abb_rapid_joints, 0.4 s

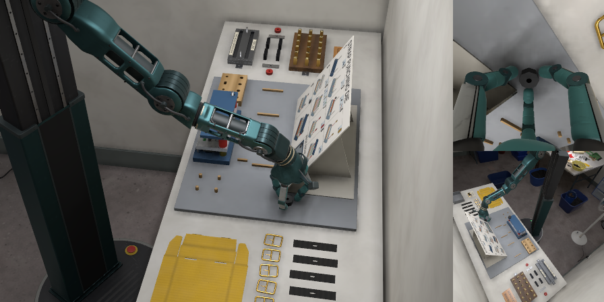R joints -28 38 34 23 -36 145, 552 275 28, 0 0 -100, -67 -75 0, 38, tips 0 -27 152, 24 14 153, -24 14 152. Torso joints 842. Base. Camera 1226 -784 1358, -47 56 -68, 77 63 -2
MoveAbsJ [-27.6,38.5,33.9,22.5,-36.3,145.4], vmax, fine, tool0;
g_MoveTo 38.2;
Set_thumb [0.0,-27.2,152.3];
Set_index [23.7,13.7,152.7];
Set_middle [-23.9,13.8,152.2];
Set_torso [841.6];
Set_base [0.0,0.0,0.0];

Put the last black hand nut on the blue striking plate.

MoveAbsJ [-27.7,38.3,34.3,22.0,-36.3,146.3], vmax, fine, tool0;
g_MoveTo 26.3;
Set_thumb [0.0,-20.3,152.3];
Set_index [18.7,10.7,152.6];
Set_middle [-18.5,11.0,152.3];
